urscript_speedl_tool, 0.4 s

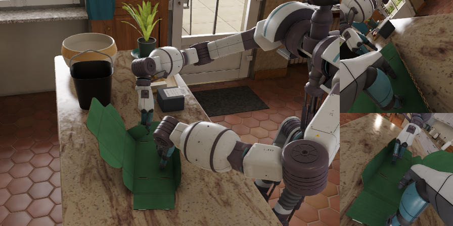R -68 896 1283, 1 100 2, 1 2 -100, 61, tips 21 3 153, 21 113 154, 9 54 93. L 0 915 1062, -16 99 0, 4 0 -100, 33, tips 20 -23 153, 21 -99 154, 9 -54 91. Base. Camera 938, 2 55 84, 100 -3 0

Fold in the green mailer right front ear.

speedl(in_tool([0.098, -0.097, -0.004, 0.18, -0.26, 0.03]), a=5) # right
rq_move(124) # right
set_thumb([0.000, 0.000, 0.000]) # right
set_index([0.000, 0.000, 0.000]) # right
set_middle([0.000, 0.000, 0.000]) # right
speedl(in_tool([0.000, 0.000, 0.000, 0.00, 0.00, 0.00]), a=5) # left
rq_move(177) # left
set_thumb([0.000, 0.000, 0.000]) # left
set_index([0.000, 0.000, 0.000]) # left
set_middle([0.000, 0.000, 0.000]) # left
set_base([0.000, 0.000, 0.000])
